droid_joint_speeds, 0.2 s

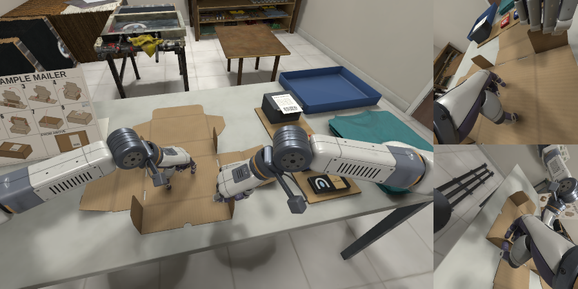R joints 56 58 -70 130 76 -56 -25, 394 -112 57, 18 -1 -98, 3 100 0, 2, tips 17 34 106, 18 58 108, 6 43 74, -10 40 66, -21 39 59. L joints 67 34 -83 102 66 -51 6, 518 11 16, 1 -1 -100, -47 88 -1, 50, tips 15 -1 124, 14 -89 125, 6 -44 74, -9 -40 66, -21 -39 59. Torso joints 641. Base. Head -12 46. Camera 126 -16 554, 68 -14 -72, -21 -98 0

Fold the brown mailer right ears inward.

[0.00, -0.01, 0.00, -0.02, 0.01, 0.00, -0.01, 1.00, 0.000, 0.011, 0.000, 0.002, -0.017, 0.001, 0.000, 0.000, 0.000, 0.000, 0.000, 0.000, 0.000, 0.000, 0.000, 0.01, -0.01, -0.09, -0.06, 0.00, 0.10, -0.01, 0.49, 0.000, 0.000, 0.000, 0.002, -0.005, -0.001, 0.000, 0.000, 0.000, 0.000, 0.000, 0.000, 0.000, 0.000, 0.000, -0.001, 0.000, 0.000, 0.00, 0.00, 0.00]
